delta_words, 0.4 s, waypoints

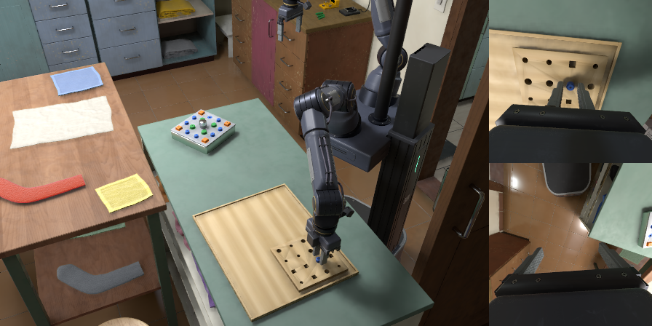R 187 849 1891, 0 100 0, -67 0 -74, 110. L 220 1117 913, 0 100 0, 44 0 -90, 27. Base. Camera 1157, 0 64 77, 100 1 0

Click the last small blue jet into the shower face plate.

R right 0 tipaway 0 L down 7 B500500500
